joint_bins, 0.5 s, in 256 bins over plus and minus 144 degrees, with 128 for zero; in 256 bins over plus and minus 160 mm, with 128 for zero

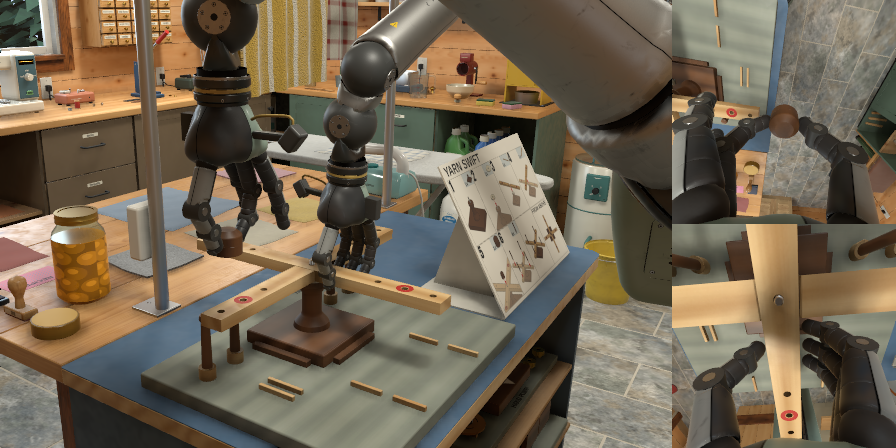R joints 120 16 -127 108 -57 16 -83, 507 -89 151, 6 -2 -100, -17 -99 2, 42, tips 0 -31 145, 23 28 146, 0 29 147, -23 28 147. L joints 134 31 -125 103 -72 34 61, 526 195 298, 0 -1 -100, 9 100 -1, 27, tips 0 24 145, 23 -79 145, 0 -21 146, -23 -79 145. Torso joints 809. Base. Camera 126 819 548, 38 -87 -31, -92 -40 2

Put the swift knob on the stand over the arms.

131 129 129 129 126 131 128 97 128 130 128 128 128 128 128 128 128 128 128 128 126 125 131 127 128 128 137 26 128 128 128 128 128 128 128 128 128 128 128 128 128 128 128 128
